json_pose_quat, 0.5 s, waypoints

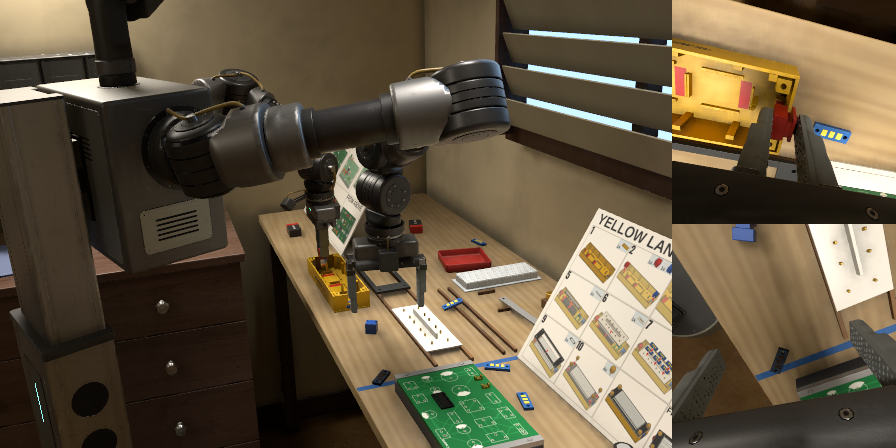R 370 -302 880, 0 0 -100, 84 -55 0, 110. L 529 115 824, 0 0 -100, 38 93 0, 20. Base. Camera -365 -1154 1415, 56 76 -32, 79 -61 -6
{"right": {"position": [0.370, -0.302, 0.880], "rotation": [0.000, -0.879, -0.477, -0.001], "gripper": 0.110}, "left": {"position": [0.529, 0.115, 0.824], "rotation": [0.001, -0.192, -0.981, -0.001], "gripper": 0.020}, "base": [0.000, 0.000, 0.000]}

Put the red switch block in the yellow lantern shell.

{"left": {"position": [0.530, 0.115, 0.810], "gripper": 0.000}}
